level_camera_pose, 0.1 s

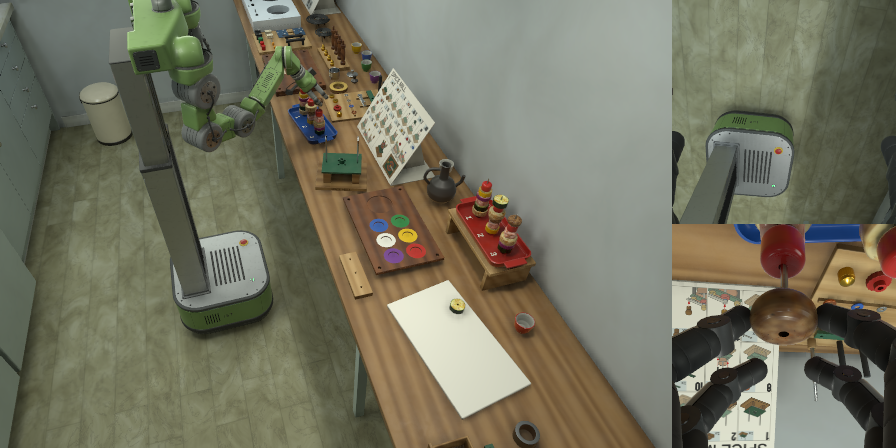R -63 1099 1827, 52 82 24, -42 0 91, 35, tips 18 -25 147, 18 26 147, -18 21 146, -18 -19 146. L -697 1133 2325, 0 100 0, 93 0 38, 126, tips 18 74 147, 18 -74 147, -18 -74 147, -18 74 147. Base. Camera 2141, 0 71 70, 100 0 0
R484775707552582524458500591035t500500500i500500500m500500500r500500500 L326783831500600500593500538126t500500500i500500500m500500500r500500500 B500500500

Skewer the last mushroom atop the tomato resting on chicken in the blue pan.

R484779707552582524458500591020t500504499i500493499
